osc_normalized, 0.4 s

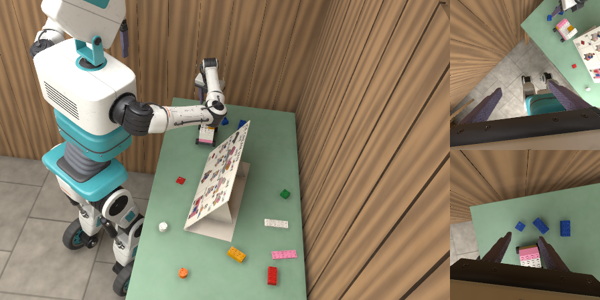R 599 -125 857, 18 5 -98, 27 -96 0, 73. L 272 137 1195, 0 0 -100, 0 -100 0, 128. Base. Camera -621 -1004 2182, 58 36 -74, 62 -78 11

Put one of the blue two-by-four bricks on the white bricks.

[0.272, -0.219, -0.281, 0.000, -0.267, -0.766, -0.28, 0.000, 0.000, 0.000, 0.000, 0.000, 0.000, -1.00, 0.000, 0.000, 0.000]
